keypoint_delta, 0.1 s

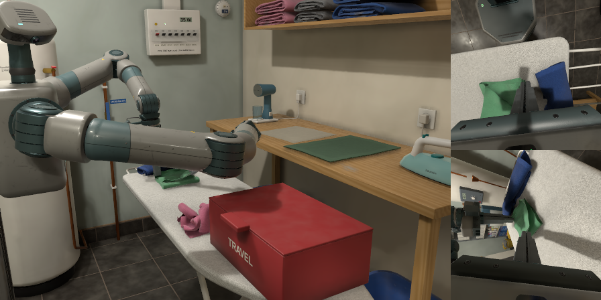R -118 431 1359, -72 59 38, 52 81 -27, 1. L -264 464 1447, 7 100 -2, -46 5 89, 2. Base. Camera 1369, 0 25 97, 100 2 0

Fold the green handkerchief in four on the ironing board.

R501499495501503498497496500 L502478494506500492502499500 B500500500
